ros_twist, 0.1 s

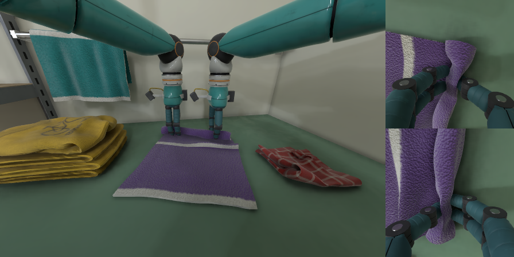R 592 -76 885, 1 -1 -100, 100 -3 1, 5, tips 0 -14 147, 12 7 148, -12 8 148. L 607 57 886, 2 -1 -100, 100 -6 2, 4, tips 0 12 146, 12 -8 148, -12 -10 148. Base. Head 0 24. Camera 200 0 1071, 91 0 -41, 0 -100 0

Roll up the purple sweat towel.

right_twist: {linear: {x: 0.012, y: -0.002, z: 0.013}, angular: {x: 0.00, y: -0.44, z: 0.00}}
right_gripper: {position: 0.000}
right_thumb: {thumb_x: 0.000, thumb_y: 0.012, thumb_z: -0.006}
right_index: {index_x: 0.000, index_y: 0.000, index_z: 0.000}
right_middle: {middle_x: 0.000, middle_y: 0.000, middle_z: 0.000}
left_twist: {linear: {x: 0.010, y: 0.000, z: 0.014}, angular: {x: -0.04, y: -0.45, z: 0.00}}
left_gripper: {position: 0.000}
left_thumb: {thumb_x: 0.000, thumb_y: 0.000, thumb_z: 0.000}
left_index: {index_x: 0.000, index_y: 0.000, index_z: 0.000}
left_middle: {middle_x: 0.000, middle_y: 0.000, middle_z: 0.000}
cmd_vel: {linear: {x: 0.000, y: 0.000}, angular: {z: 0.00}}
head: {pan: 0.00, tilt: 0.00}
